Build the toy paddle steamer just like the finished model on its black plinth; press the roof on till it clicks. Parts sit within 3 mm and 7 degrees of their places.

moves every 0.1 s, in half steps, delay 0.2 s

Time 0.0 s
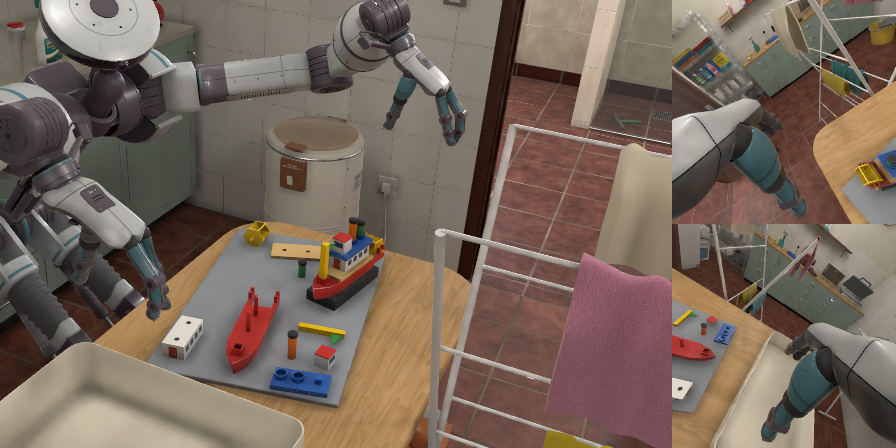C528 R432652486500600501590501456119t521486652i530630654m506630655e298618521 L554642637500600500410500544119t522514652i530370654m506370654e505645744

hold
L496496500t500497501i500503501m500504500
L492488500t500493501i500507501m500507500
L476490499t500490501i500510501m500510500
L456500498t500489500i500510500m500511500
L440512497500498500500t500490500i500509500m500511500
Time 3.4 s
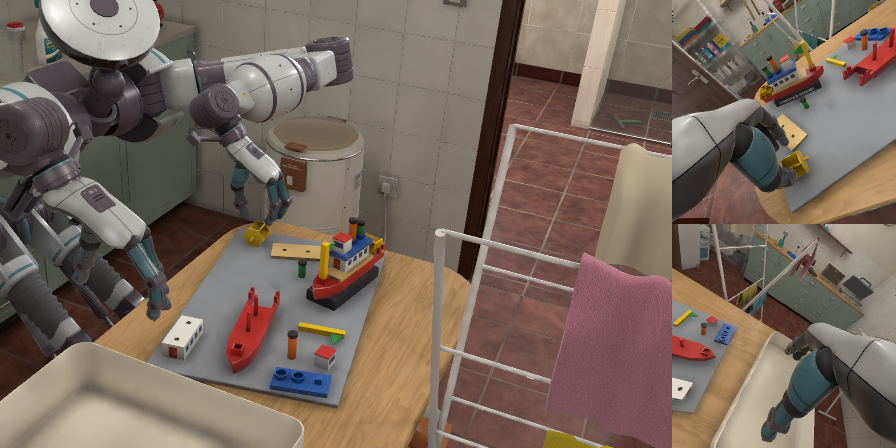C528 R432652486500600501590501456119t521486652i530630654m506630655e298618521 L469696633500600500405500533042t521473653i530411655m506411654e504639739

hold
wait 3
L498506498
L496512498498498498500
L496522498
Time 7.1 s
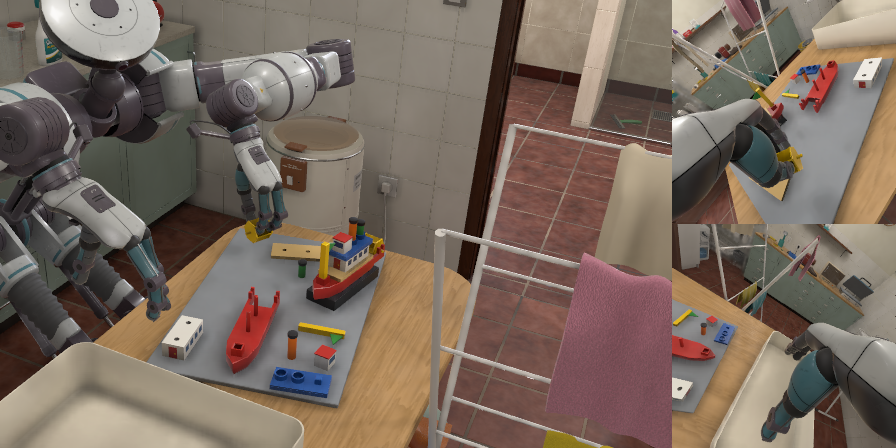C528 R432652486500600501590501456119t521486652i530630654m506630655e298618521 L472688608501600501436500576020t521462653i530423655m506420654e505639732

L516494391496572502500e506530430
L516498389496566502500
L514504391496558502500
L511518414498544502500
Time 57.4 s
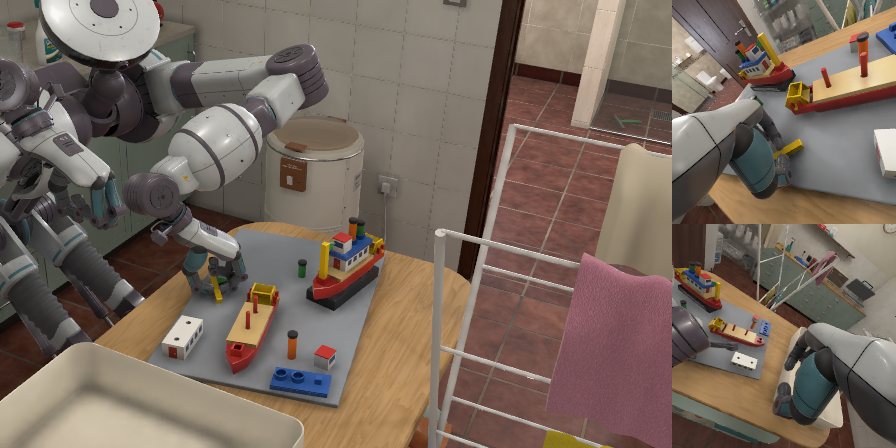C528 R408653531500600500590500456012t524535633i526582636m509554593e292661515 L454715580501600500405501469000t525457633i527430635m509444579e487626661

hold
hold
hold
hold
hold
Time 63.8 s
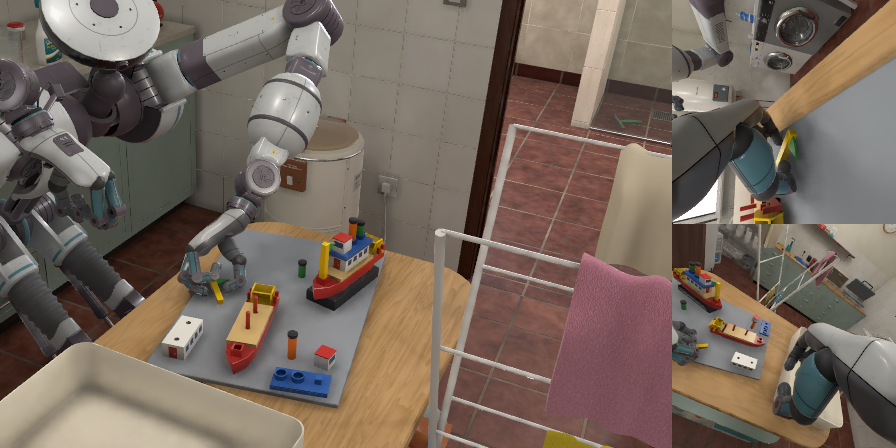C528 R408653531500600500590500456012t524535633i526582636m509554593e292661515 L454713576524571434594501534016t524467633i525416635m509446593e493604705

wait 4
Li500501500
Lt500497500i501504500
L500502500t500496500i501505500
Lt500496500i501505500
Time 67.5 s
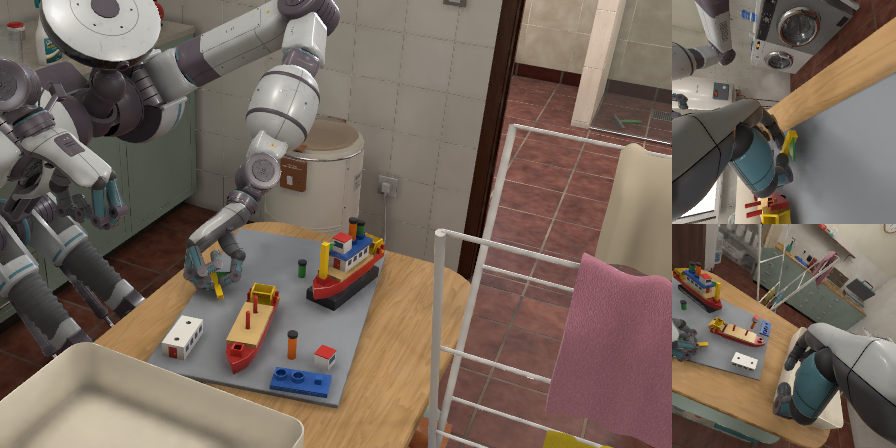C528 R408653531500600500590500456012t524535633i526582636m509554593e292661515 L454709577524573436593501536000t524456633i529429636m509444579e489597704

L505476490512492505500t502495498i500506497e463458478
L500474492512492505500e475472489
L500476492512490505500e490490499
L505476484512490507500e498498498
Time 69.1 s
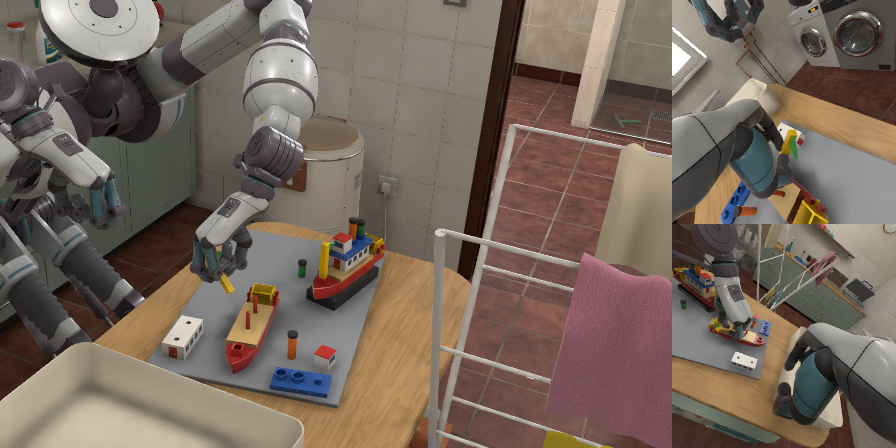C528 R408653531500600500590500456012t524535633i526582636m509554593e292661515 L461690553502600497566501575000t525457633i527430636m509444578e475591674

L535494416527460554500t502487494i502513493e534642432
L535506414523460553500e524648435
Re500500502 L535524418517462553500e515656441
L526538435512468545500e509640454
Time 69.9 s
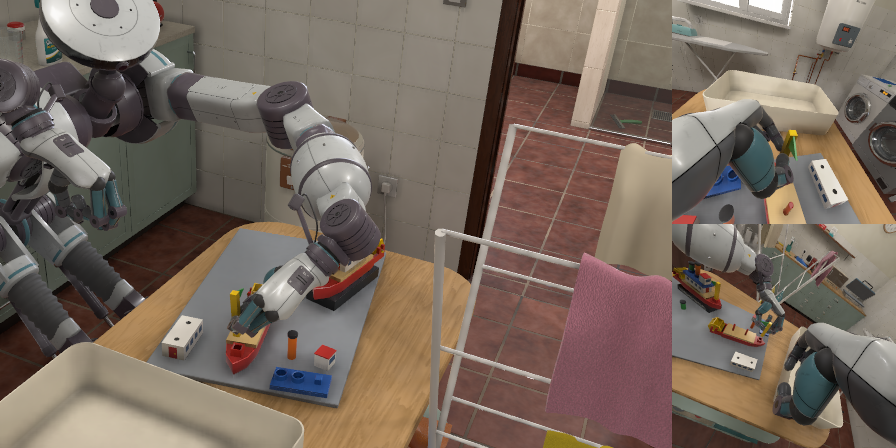C528 R408653531500600500590500456012t524535633i526582636m509554593e292661515 L471692523433573514519499598000t525457633i527430636m509444578e483645648

Lt501495498i501506497
hold
hold
hold
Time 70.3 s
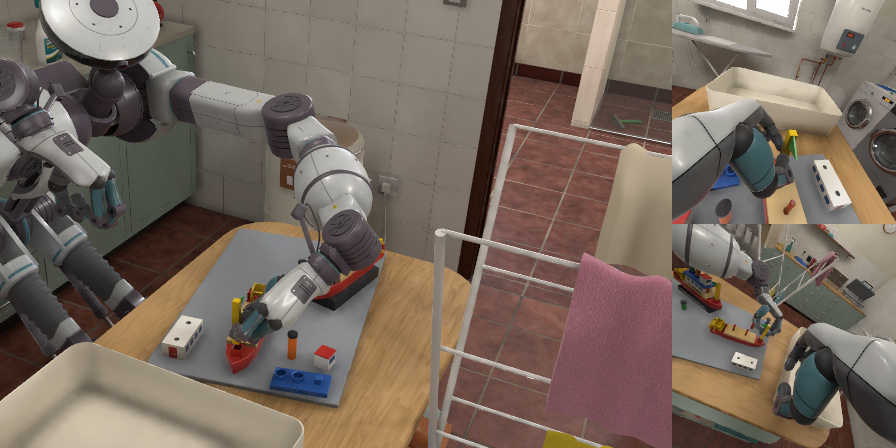C528 R408653531500600500590500456012t524535633i526582636m509554593e292661515 L471695523430571512517500599000t525457633i527430636m509444578e485650650

hold
L500502500498496502500
L502504500498490504500
L506506500498488504500e519512527
L504506500
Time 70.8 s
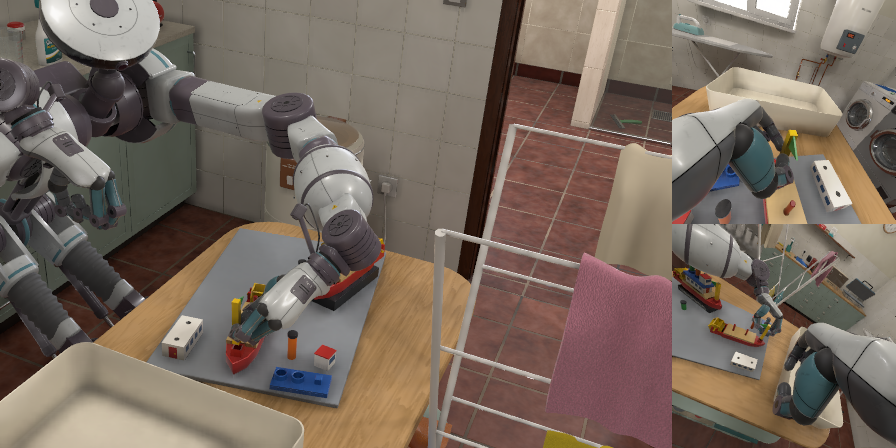C528 R408653531500600500590500456012t524535633i526582636m509554593e292661515 L470695523430571511516501599000t525457633i527430636m509444578e486650650

L500510500498498500500e508518508
L498512498e504518506
L500512500e502512502
L502508500
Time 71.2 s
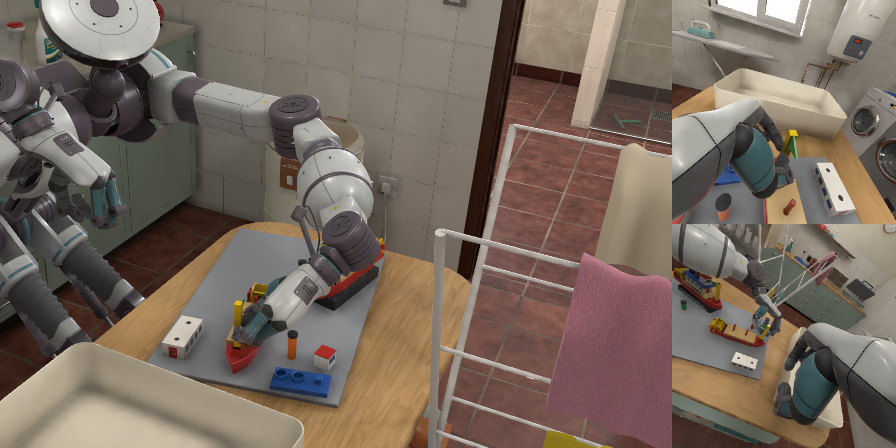C528 R408653531500600500590500456012t524535633i526582636m509554593e292661515 L471696523429570506510502599000t525457633i527430636m509444578e488652654

L500510500
L500510500
L500510500
L500508500
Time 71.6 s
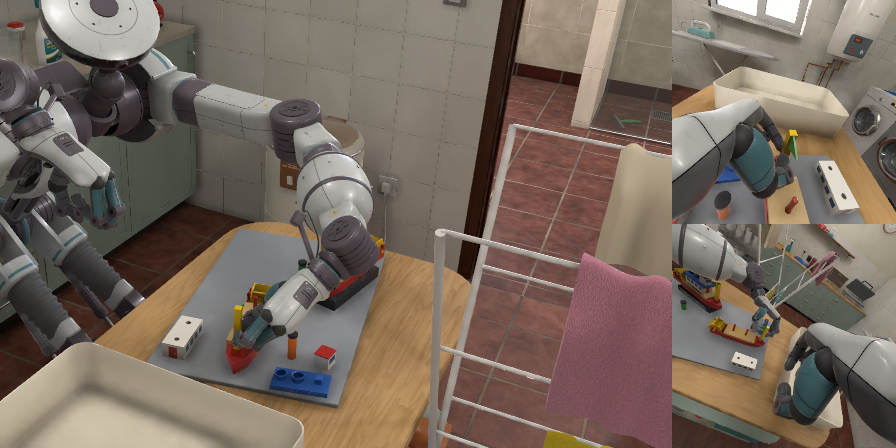C528 R408653531500600500590500456012t524535633i526582636m509554593e292661515 L471698523429570506510502599000t525457633i527430636m509444578e488654654

L500506500
hold
hold
L500502500
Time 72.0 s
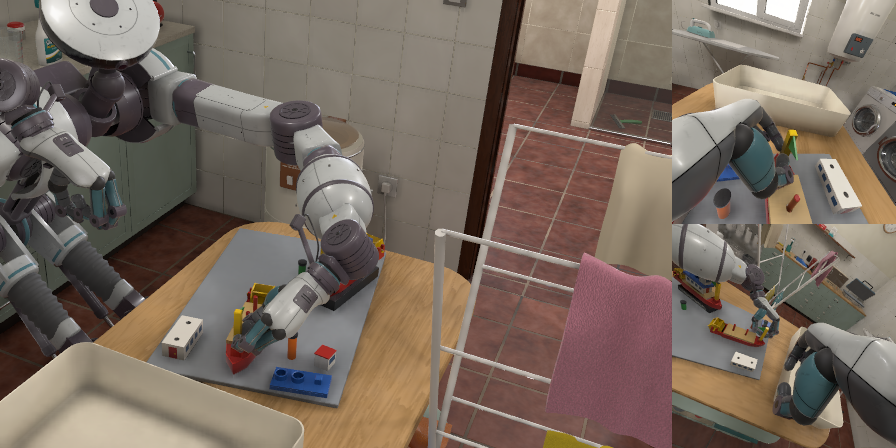C528 R408653531500600500590500456012t524535633i526582636m509554593e292661515 L471700523429570506510502599000t525457633i527430636m509444578e488655654

hold
R506498500t500496500i499503500 Lt501497499i501503498
R518494503500498500500t500493500i499506500 L500500500t500499500i500501500
R538506506500496500500t500490502i499509500 L502500500t500501500i500499500
R564538510500494500500t500489504i498510503 L502498500
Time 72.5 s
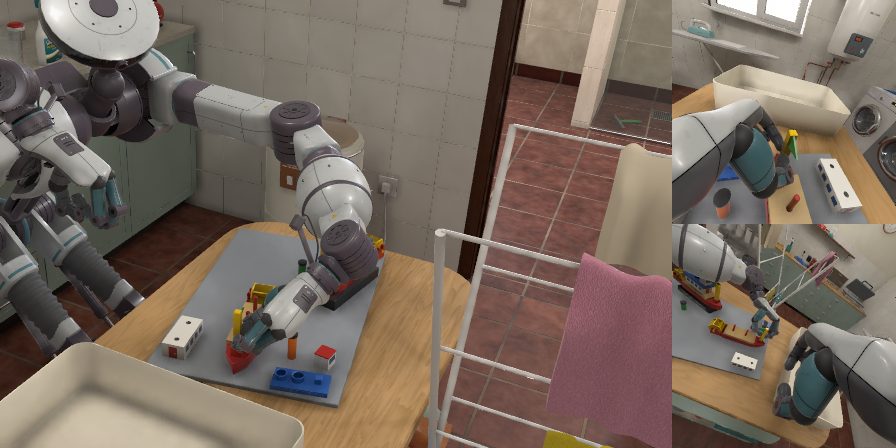C528 R408653531500600500590500457015t524533633i525583636m509554593e292660515 L471700523429570506510502599000t525457633i527429636m509444578e488655654

R580568510500490498500t500492504i499508504 L502498500t500501500i500499500
R584582511498488498500i499504503 L502498500t500501500
R579588512498488498500t499499501 L506492498t500505500i499495500
R575592512500488496500t499500501 L514480499t500509500i499489499m500501506
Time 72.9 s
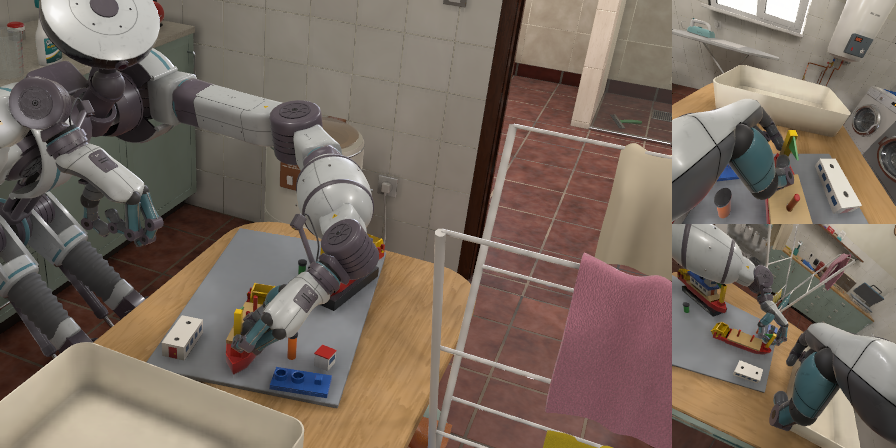C528 R422662533500600500592500462033t524522637i524595639m509554593e296655513 L471700523429570506511502599002t525459634i527428636m509444578e488655654

R568598510500488496500 L524460505500498498500t500507500i499491499m500501507
R558604509498488496500 L535434518500496496500t500502500i500496499m500500507
R544606508498488496500 L546420541500494494500m500500508
R526602507500490496500t501500500 L554422569498494492500m500500507
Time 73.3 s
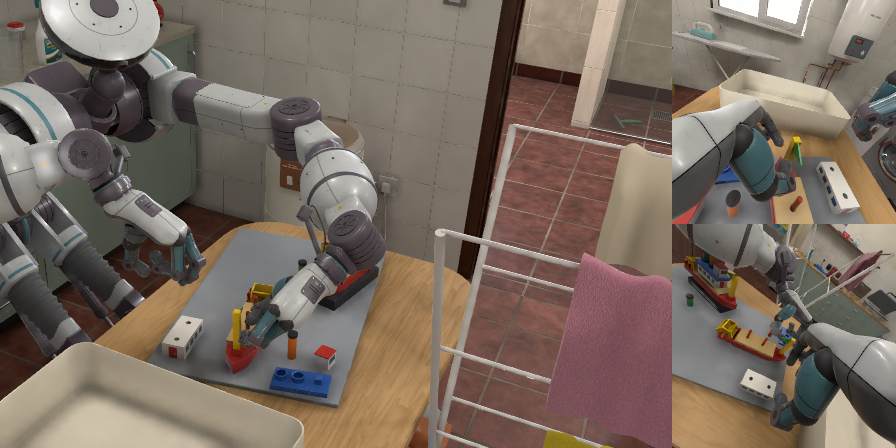C528 R438682535500600500595500470033t523521638i523595639m509554593e303650511 L475694523429571505510502600014t524466633i526418635m509446584e488653654

R512586505500492496500 L557432593499492490500m500500505
R504558502 L558442605501492488500m500500503
R500532500 L556450611501492488500
R500516500500500498500 L552458613501490488500
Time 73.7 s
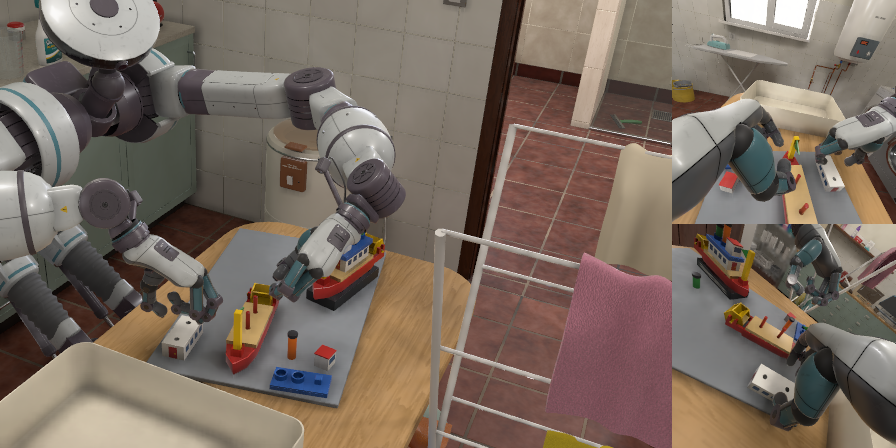C528 R443702536502600500597498476033t524521638i523595639m509554593e306651510 L487678539434575501504502600013t524465633i526419635m509446592e495640670

R500508500 L552462613501490488500
L552464615501490486500
L552466615503490486500
L552466615503490486500
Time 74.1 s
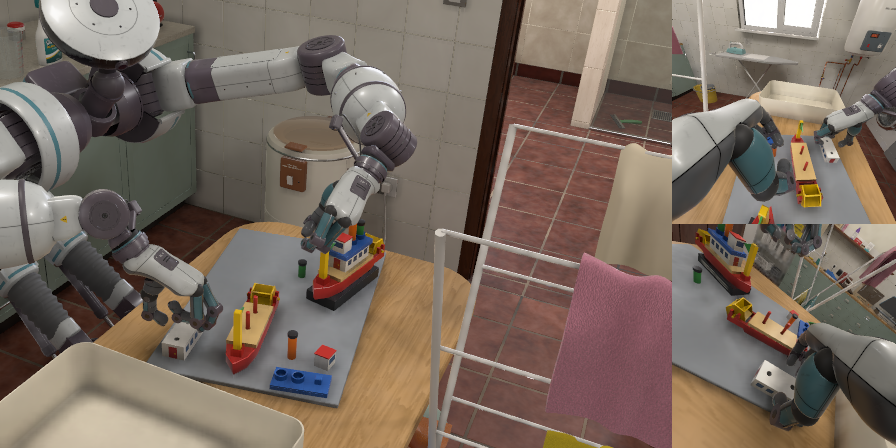C528 R443705536503600500597497477033t524521638i523595639m509554593e305652510 L498670563442581496496502600013t524465633i526419635m509446593e502629697

L550468615503490486500
L550468617503490486500e482460609
L550468617505490484500e476462605
L550470617505488484500
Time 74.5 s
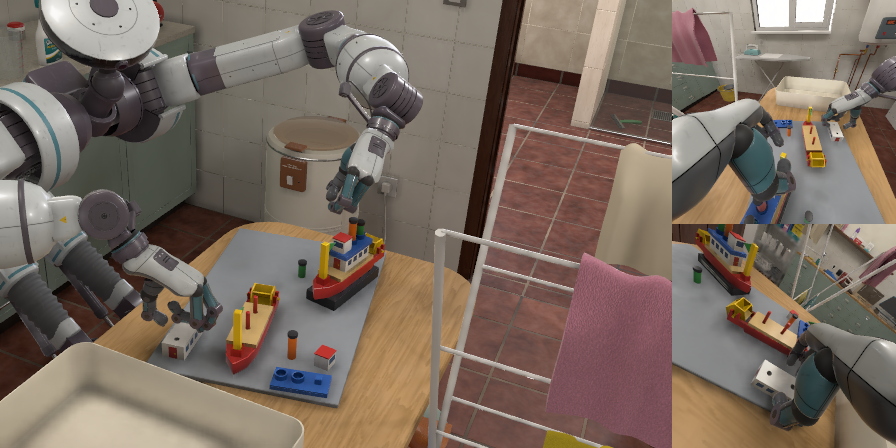C528 R443705536503600500597497477033t524521638i523595639m509554593e305653510 L510663588451587492488502599013t524465633i526419635m509446593e501620723

L550472617505488484500
L550472617505488484500
L548472615507488484500
L548472615507490484500
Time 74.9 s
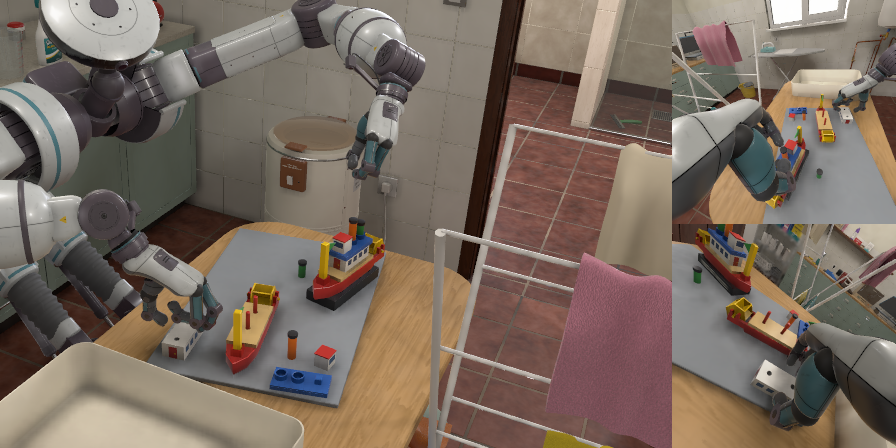C528 R443705536503600500597497477033t524521638i523595639m509554593e305653510 L519658610461592490480502598013t524465633i526419635m509446593e496614746

L548472617507490484500
L550474617507488486500
L550474617507488486500e470518574
L550474615507490486500e474530569
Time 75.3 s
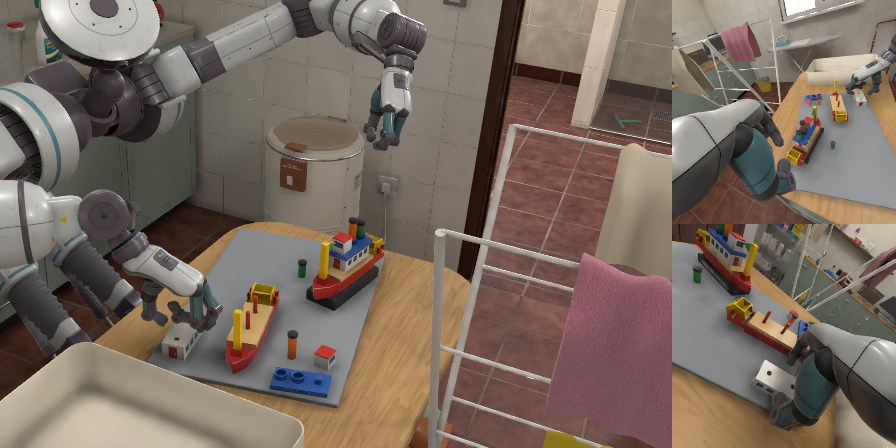C528 R443705536503600500597497477033t524521638i523595639m509554593e305653510 L532651639474596491471501596013t524465633i526419635m509446593e488613766

L550476615507490486500e478540563
L550476615507490486500e485552557
L550476615507490488500e489560549
L550478617509490488500e494564540
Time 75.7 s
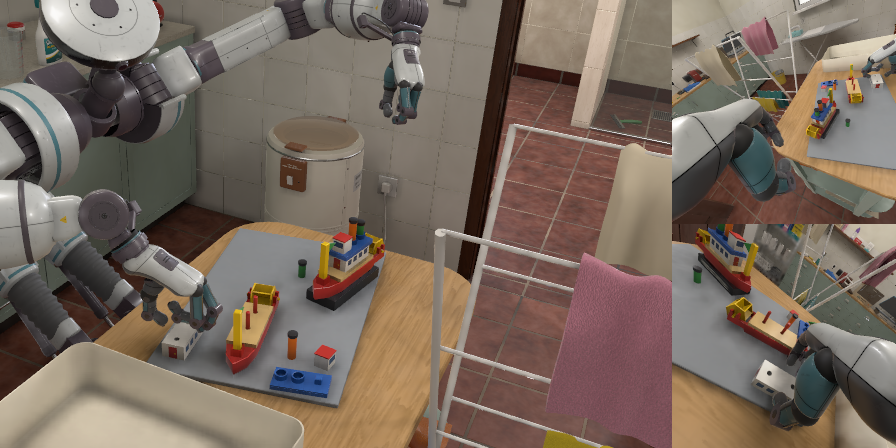C528 R443705536503600500597497477033t524521638i523595639m509554593e305653510 L542646664485599492463501593013t524465633i526419635m509446593e482620781

L552480617509490488500e492560536
L552480617507490490500
L550482613507492490500e484524527
L546486609507494490500e487522523
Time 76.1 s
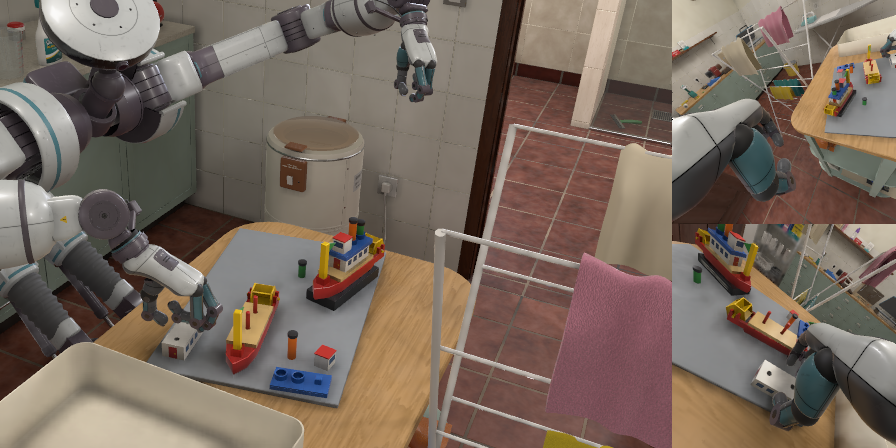C528 R443705536503600500597497477033t524521638i523595639m509554593e305653510 L553641689494600496456501590013t524465633i526419635m509446593e480633791

L539496590506494494500
L529504562504496496500
L516510533504498496500
L507508514
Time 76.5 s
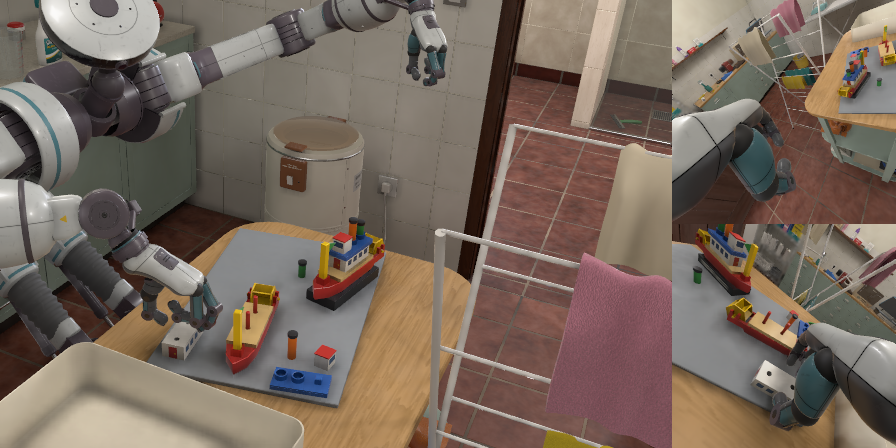C528 R443705536503600500597497477033t524521638i523595639m509554593e305652510 L562639711499600498451501587013t524465633i526419635m509446593e476638797

L504504504
hold
hold
L500500500
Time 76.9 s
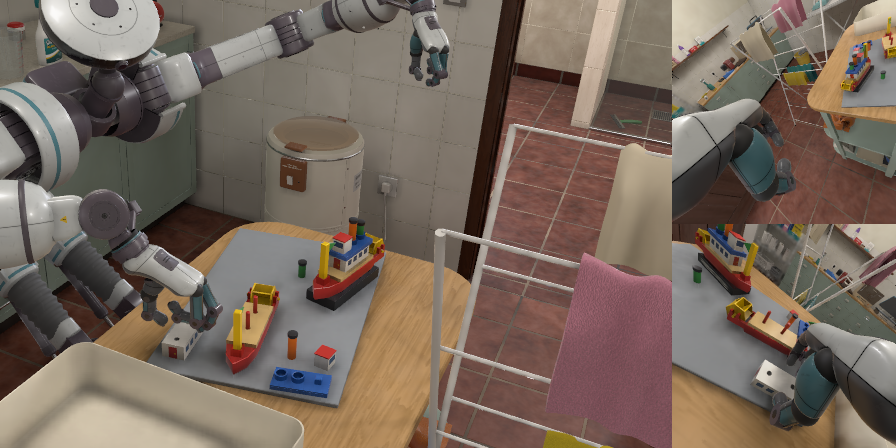C528 R443705536503600500597497477033t524521638i523595639m509554593e305652510 L564641714500600500451500587013t524465633i526419635m509446593e476639799

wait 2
R500504500
R498510500502500502500
R498520500
R500526500
R500526500
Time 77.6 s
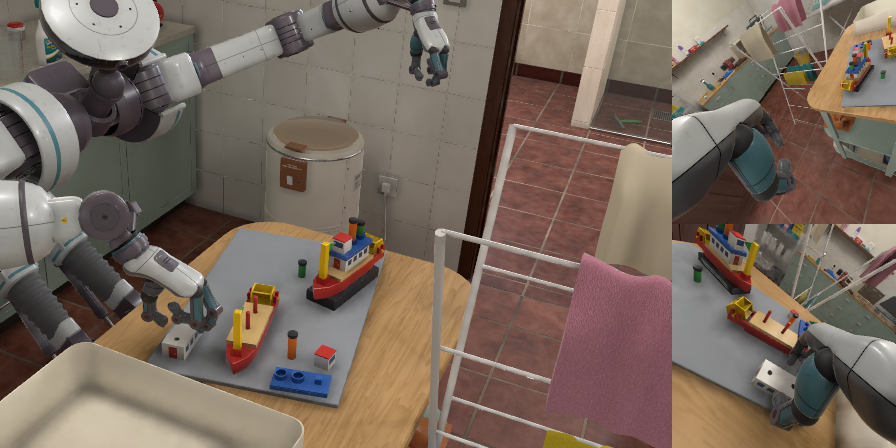C528 R443706536502600500597498477033t524521638i523595639m509554593e305652510 L564641714501600500451500587013t524465633i526419635m509446593e476639799

R500524500
R500518500
R500510500
R500504500
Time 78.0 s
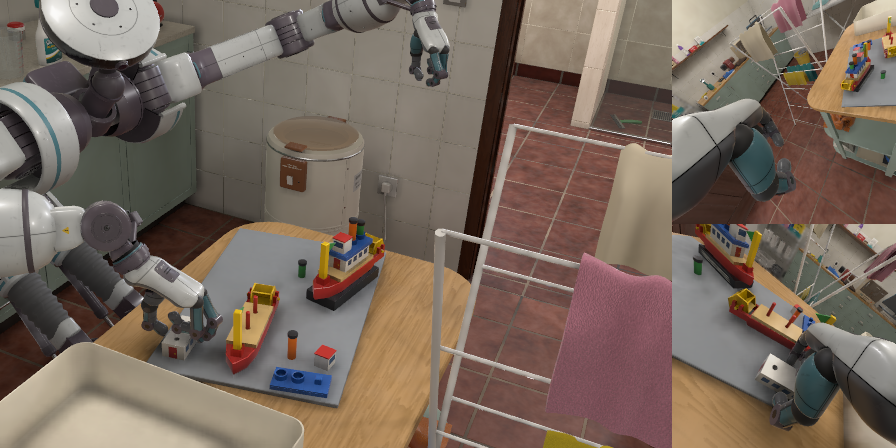C528 R443712536502600501597499476033t524521638i523595639m509554593e305653510 L564641714501600500451500587013t524465633i526419635m509446593e476639799

hold
hold
Rt500502497i501498497
Rt500505495i501495496
hold
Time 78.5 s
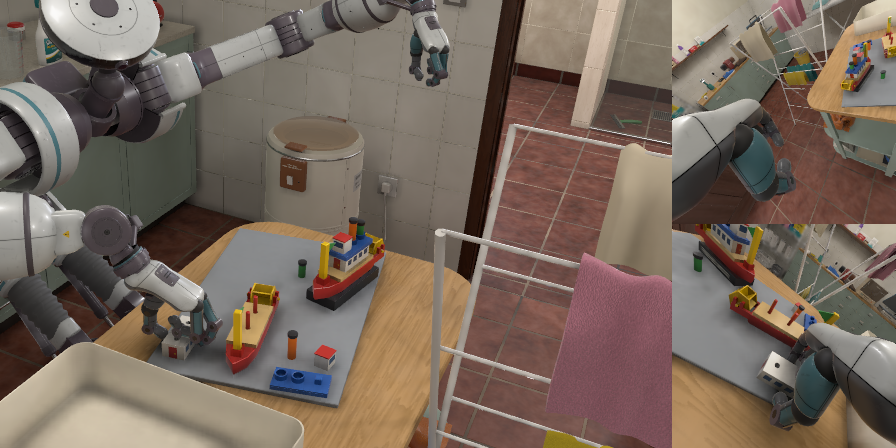C528 R443713536502600501597498476033t524521638i523595639m509554593e305653510 L564641714501600500451500587013t524465633i526419635m509446593e476639799

Ri500496498
Rt500501499i500496499
Rt501501500i501495500
Rt501502500i501495500
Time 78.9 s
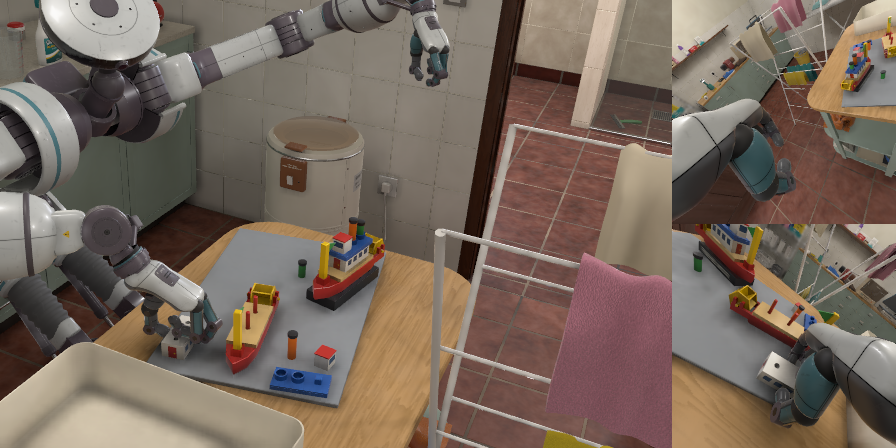C528 R443713536502600501597498477026t524526634i525590635m509554593e305653510 L564641714501600500451500587013t524465633i526419635m509446593e476639799

Rt500505500i500499500
Rt500504499i500497499m500500499
Rt501507498i501494498m500500496
R500498500t501510497i502489496
R500488500m500500496
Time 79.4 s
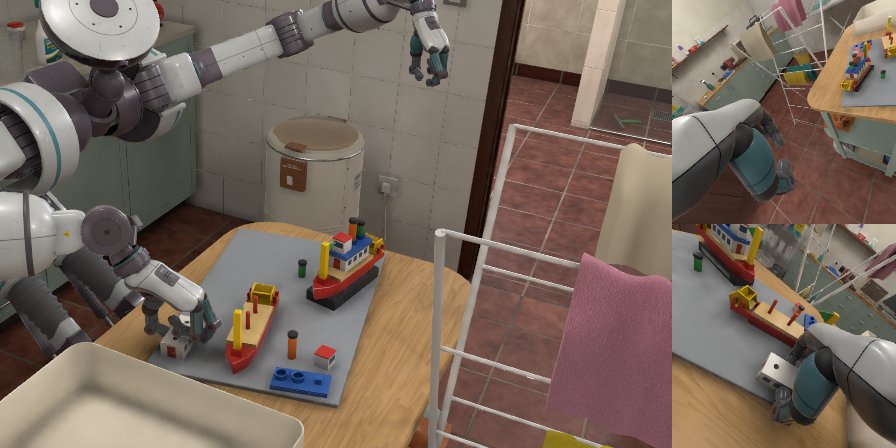C528 R443713536502600501597498477022t524528633i525587635m509554592e305653510 L564641714501600500451500587013t524465633i526419635m509446593e476639799

R500474500t501511497i502489496m500500496e502500500
R506454502m500500496e508496496
R516438509m500500496
R535426520500498500500m500500496
